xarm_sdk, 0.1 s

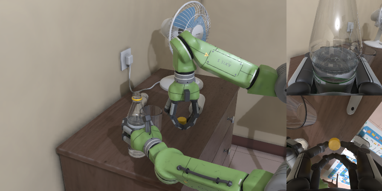R 553 -113 93, 0 -1 -100, -85 -53 1, 24, tips 19 -19 146, 18 21 146, -18 5 145, -18 -5 145. L 708 -50 87, 80 -60 -1, -60 -80 0, 0, tips 18 4 142, 18 -5 142, -18 -6 141, -18 4 141. Camera 270 689 593, 42 -80 -43, -89 -46 -2
right.set_servo_cartesian([553.5, -113.4, 92.5, 179.6, -0.2, -57.7])
right.set_gripper_position(164)
right.move_thumb(18.5, -19.1, 145.7)
right.move_index(18.4, 21.3, 145.5)
right.move_middle(-18.4, 4.6, 144.9)
right.move_ring(-18.4, -4.9, 144.8)
left.set_servo_cartesian([708.3, -50.2, 87.0, -163.5, -89.4, -53.3])
left.set_gripper_position(0)
left.move_thumb(17.6, 4.3, 141.8)
left.move_index(18.4, -5.4, 142.2)
left.move_middle(-18.4, -6.0, 141.3)
left.move_ring(-18.4, 3.5, 141.1)

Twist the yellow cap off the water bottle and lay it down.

right.set_servo_cartesian([552.1, -115.5, 49.2, 179.5, -0.1, -61.2])
right.set_gripper_position(62)
right.move_thumb(17.8, 4.0, 135.7)
right.move_index(19.4, -11.7, 129.5)
right.move_middle(-18.4, -25.4, 124.9)
right.move_ring(-18.4, 25.2, 124.8)
left.set_servo_cartesian([705.1, -49.1, 77.2, -53.9, -89.8, -163.0])
left.move_thumb(18.2, -23.9, 119.5)
left.move_index(19.4, 21.8, 128.0)
left.move_middle(-17.4, 25.0, 120.4)
left.move_ring(-18.4, -29.2, 116.1)
